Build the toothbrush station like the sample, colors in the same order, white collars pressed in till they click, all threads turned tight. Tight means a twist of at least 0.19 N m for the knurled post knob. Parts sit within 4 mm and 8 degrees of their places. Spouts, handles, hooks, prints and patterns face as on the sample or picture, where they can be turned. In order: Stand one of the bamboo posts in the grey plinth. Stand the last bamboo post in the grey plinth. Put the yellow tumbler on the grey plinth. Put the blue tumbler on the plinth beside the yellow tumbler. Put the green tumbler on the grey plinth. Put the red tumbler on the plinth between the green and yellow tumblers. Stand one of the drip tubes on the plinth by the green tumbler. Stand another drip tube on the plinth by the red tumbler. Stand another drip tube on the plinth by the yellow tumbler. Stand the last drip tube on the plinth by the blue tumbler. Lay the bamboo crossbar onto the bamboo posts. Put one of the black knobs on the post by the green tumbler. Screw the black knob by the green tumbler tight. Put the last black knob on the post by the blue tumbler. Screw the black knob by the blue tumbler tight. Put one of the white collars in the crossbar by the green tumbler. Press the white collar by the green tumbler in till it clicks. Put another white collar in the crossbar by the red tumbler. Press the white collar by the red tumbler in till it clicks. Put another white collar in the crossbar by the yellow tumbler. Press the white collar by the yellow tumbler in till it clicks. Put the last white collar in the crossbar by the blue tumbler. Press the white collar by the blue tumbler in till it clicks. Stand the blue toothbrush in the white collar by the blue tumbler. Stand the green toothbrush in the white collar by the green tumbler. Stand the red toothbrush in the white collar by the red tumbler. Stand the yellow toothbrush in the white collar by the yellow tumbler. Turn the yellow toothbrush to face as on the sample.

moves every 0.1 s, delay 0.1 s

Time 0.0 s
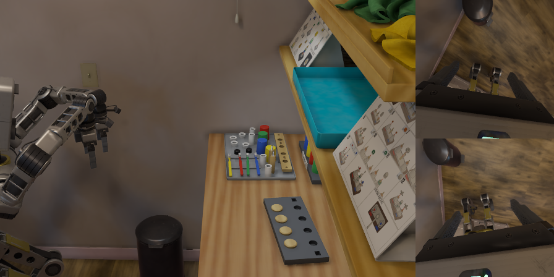C527 R391722637500600500538500408110e365685571 L386743705500600500538500408110e325701740

hold
R500498500 L500498500
R500494500e500494500 L500494500e500494500
R500487500e500487500 L500487500e500487500
R500481500e500481500 L500481500e500481500
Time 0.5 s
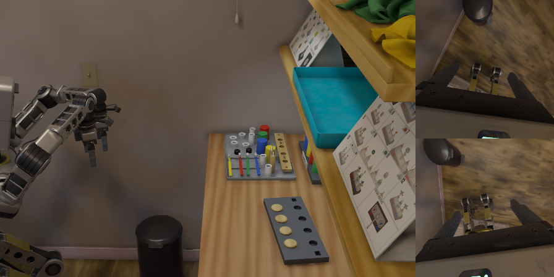C527 R391719637500600500538500408110e365682571 L386740705500600500538500408110e325699740

R500477500e500479501 L500477500e500478499
R500475500e500478501 L500475500e500478499
R500476500e500478501 L500476500e500478499
R500478500e500478500 L500478500e500479500
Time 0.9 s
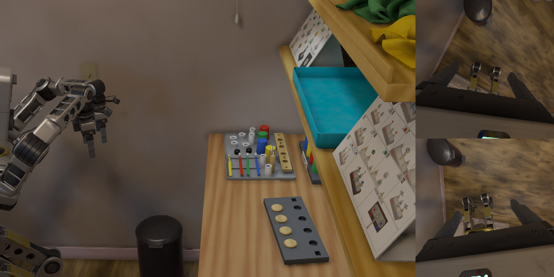C527 R391709637500600500538500408110e365673572 L386730705500600500538500408110e325689740

R500479500e500478500 L500479500e500479500
R500479500e500479500 L500479500e500479500
R500479500e500479500 L500479500e500479500
R500479500e500479500 L500479500e500479500
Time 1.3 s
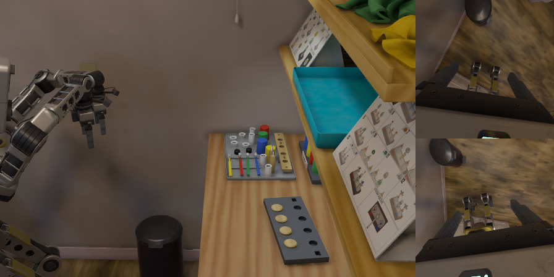C527 R391700637500600500538500408110e365664572 L386721705500600500538500408110e325680740

R500479500e500479500 L500479500e500479500
R500480500e500479500 L500480500e500479500
R500480500e500479500 L500480500e500479500
R500480500e500479500 L500480500e500479500
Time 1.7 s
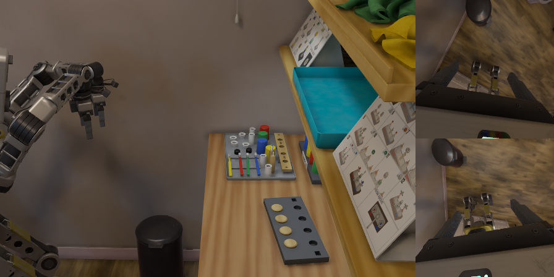C527 R391691637500600500538500408110e365655572 L386712705500600500538500408110e325671740

R500480500e500479500 L500480500e500479500
R500480500e500479500 L500480500e500479500
R500482500e501480499 L500482500e500480501
R500487500e501483498 L500487500e500484502
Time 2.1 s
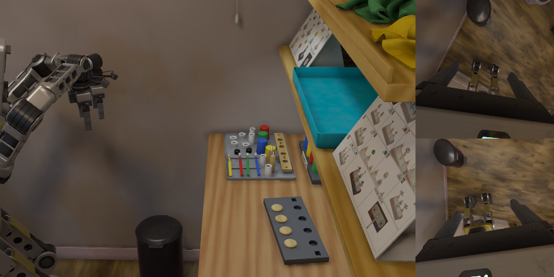C527 R391683637500600500538500408110e365646572 L386704705500600500538500408110e325662740

Re501491499 Le500491502
L500499500
hold
hold
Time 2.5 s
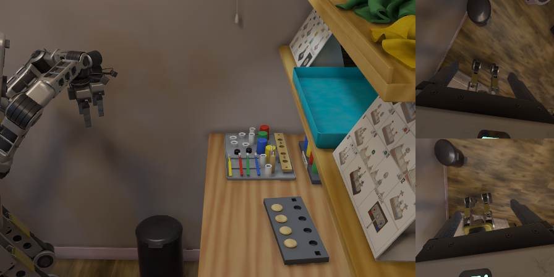C527 R391682637500600500538500408110e366644571 L386702705500600500538500408110e325660740

hold
hold
B502500496
B506500489
B511500479
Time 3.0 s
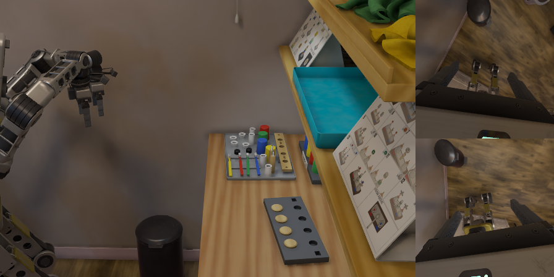C527 R391681636500600500538500407110e366644571 L387702705500600500537500407110e327660740

B517500470
R501500499 B522499461
L501500499 B526499452
B530498444
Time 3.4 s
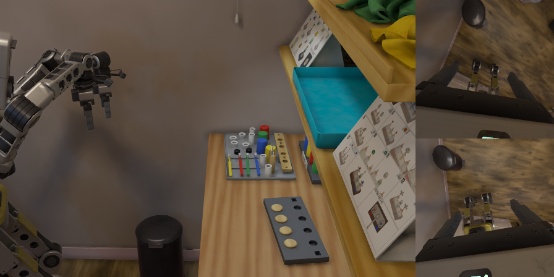C527 R397681629500600500528500404110e366644565 L400702698500600500528500404110e346660738

L501500499 B533498438
B537498432
B539497427
R500500499 B542497422
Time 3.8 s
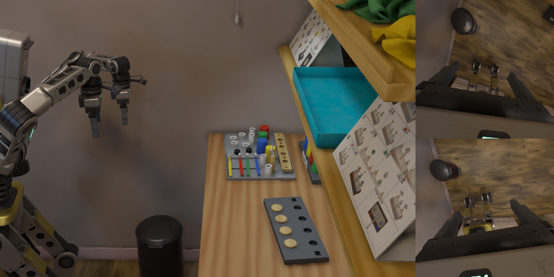C527 R407681613500600500510500400110e364644556 L423702680500600500510500400110e379660729

B543497419
L500500499 B544497418
B544496417
B544496418
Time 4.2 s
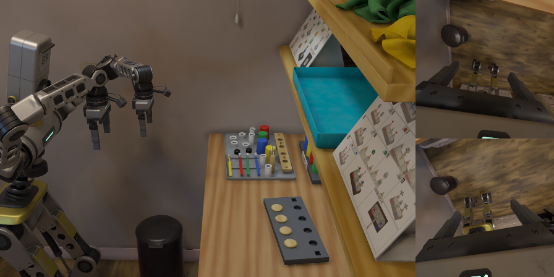C527 R415681591500600500486500401110e359644546 L447702652500600500486500401110e416660710

B544497419
B542497422
B540497425
B537497430
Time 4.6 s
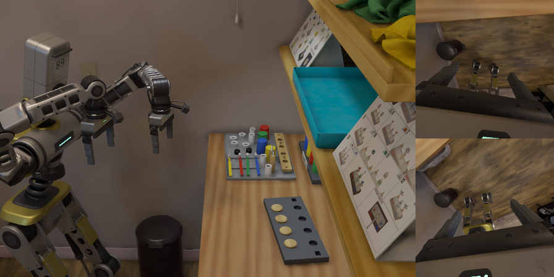C527 R418681567500600500463500407110e353644537 L463702619500600500463500407110e446660684

B534498436
B531499443
B527499451
R500500501 B522499459
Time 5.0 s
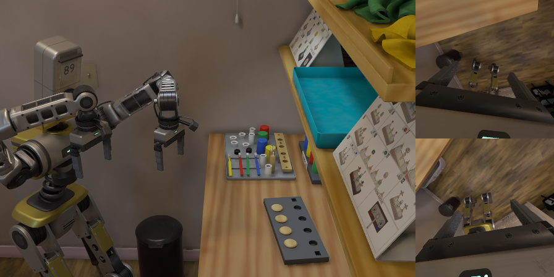C527 R416681549500600500446500416110e347644532 L469702592500600500446500416110e464660660

L500499501 B517499468
R500499501 B512500476
B507500486
L500500502 B504500496
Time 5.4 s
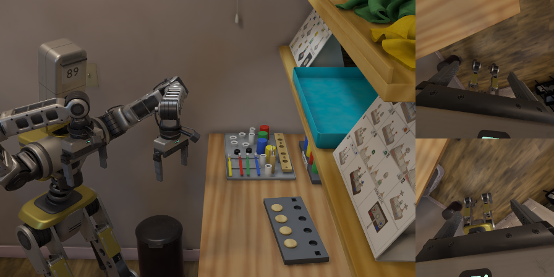C527 R414681540500600500439500421110e344644530 L471702578500600500439500421110e471660649

R500500501 B507500508
B516501521
B528501534
B539501545
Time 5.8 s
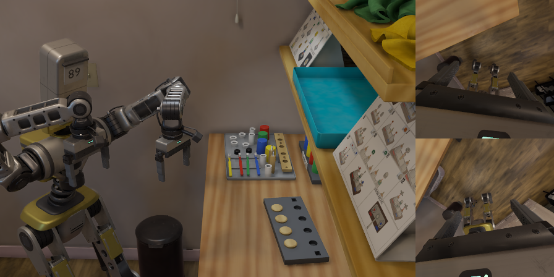C527 R420681540501600500442500419110e355644525 L476702580500600500442500419110e475660651

R502501500 L502501500 B547502555
B554503564
R502500501 B559504571
B563504575
